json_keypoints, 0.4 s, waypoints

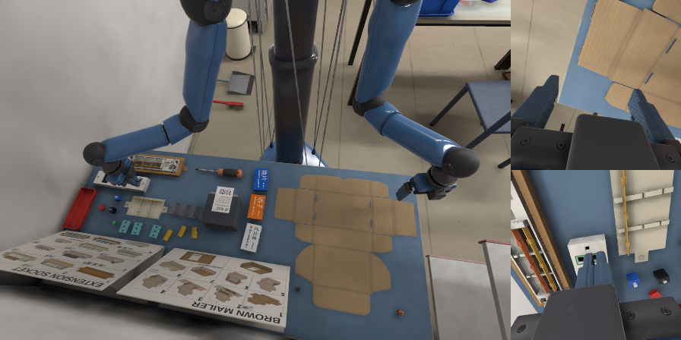R 263 -639 70, -1 0 -100, 98 -18 -1, 4. L 388 360 107, 0 0 -100, 0 -100 0, 94. Base. Camera 666 -86 921, -44 -8 -89, 2 99 -10
{"right": {"points": [264.2, -639.2, 189.7, 251.7, -637.1, 69.8, 275.3, -641.6, 69.6]}, "left": {"points": [387.9, 359.5, 226.9, 387.8, 302.6, 106.9, 387.8, 416.6, 106.9]}, "base": [0.0, 0.0, 0.000]}

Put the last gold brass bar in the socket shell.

{"right": {"points": [314.2, -631.9, 180.9, 300.7, -629.2, 60.9, 327.2, -634.2, 60.9]}, "left": {"points": [387.6, 359.7, 226.9, 387.6, 302.7, 106.9, 387.6, 416.7, 106.9]}, "base": [0.1, 0.0, 0.000]}
